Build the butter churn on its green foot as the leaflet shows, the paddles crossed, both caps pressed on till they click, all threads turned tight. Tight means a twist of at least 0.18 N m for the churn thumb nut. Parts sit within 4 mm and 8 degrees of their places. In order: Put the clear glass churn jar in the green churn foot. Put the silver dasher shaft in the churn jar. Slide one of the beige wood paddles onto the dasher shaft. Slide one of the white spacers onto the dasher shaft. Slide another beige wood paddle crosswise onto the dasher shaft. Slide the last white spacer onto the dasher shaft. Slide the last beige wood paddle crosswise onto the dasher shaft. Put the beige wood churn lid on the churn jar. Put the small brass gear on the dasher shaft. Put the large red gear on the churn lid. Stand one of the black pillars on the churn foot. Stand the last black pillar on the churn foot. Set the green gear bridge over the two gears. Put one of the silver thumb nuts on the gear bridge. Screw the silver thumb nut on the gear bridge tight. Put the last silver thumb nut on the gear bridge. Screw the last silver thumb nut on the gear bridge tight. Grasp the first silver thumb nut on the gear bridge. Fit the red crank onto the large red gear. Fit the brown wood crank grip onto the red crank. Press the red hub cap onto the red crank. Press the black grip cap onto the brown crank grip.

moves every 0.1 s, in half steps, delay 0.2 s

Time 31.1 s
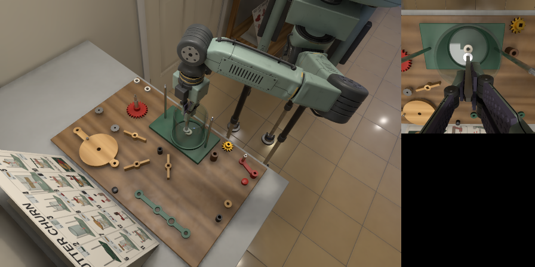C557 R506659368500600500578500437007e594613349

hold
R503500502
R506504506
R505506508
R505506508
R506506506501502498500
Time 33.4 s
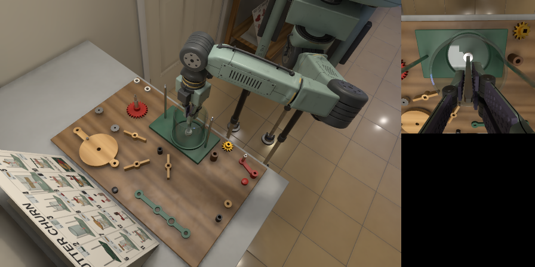C557 R508666371500600500577500437014e595616348

hold
R500490500
R500472500e502480508
R500448500
R500426500
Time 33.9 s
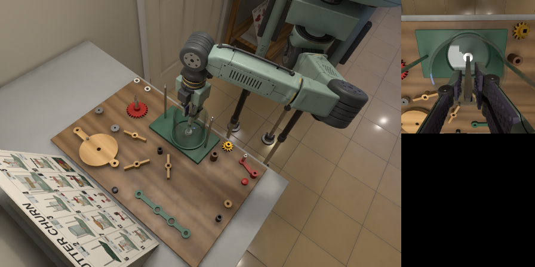C557 R508665371500600500577500437019e595615348

R497420501500502500517
R494422501500506500500e488466519
R486442500500512500500
R472464499498522499500
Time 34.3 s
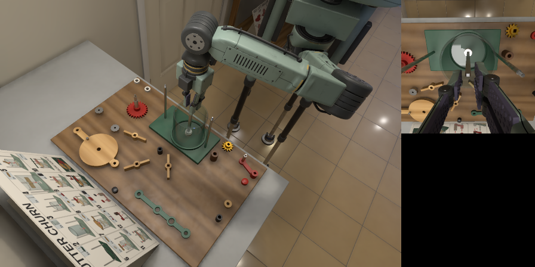C557 R508651371500600500577500436019e594609351

R457490497498532499500
R443514497500542500500
R437536498500548500500
R434554496499552502500e442536502
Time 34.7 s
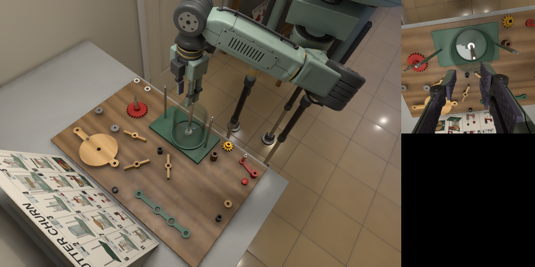C557 R503642371500600500566499425036e587607354

R432564495499554502500e444540503
R434564496499552502500e443542504
R431566497499554502500e441544508
R431568497499554502500e440544512
